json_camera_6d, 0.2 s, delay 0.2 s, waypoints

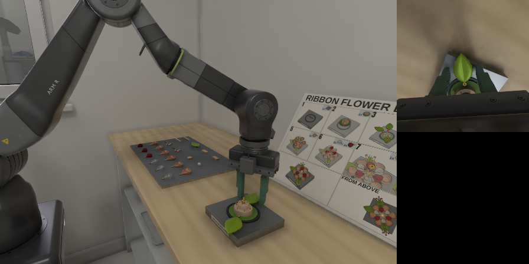R 133 160 576, 1 96 27, 83 14 -54, 46. Base. Camera 346, -1 -96 -27
{"arm": {"position": [0.133, 0.160, 0.576], "rotation": [0.556, -0.229, 0.799, 0.831, 0.137, -0.539], "gripper": 0.046}, "base": [0.000, 0.000, 0.000]}

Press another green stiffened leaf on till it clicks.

{"arm": {"position": [0.131, 0.151, 0.570], "rotation": [0.549, -0.227, 0.805, 0.836, 0.143, -0.530], "gripper": 0.041}, "base": [0.000, 0.000, 0.000]}
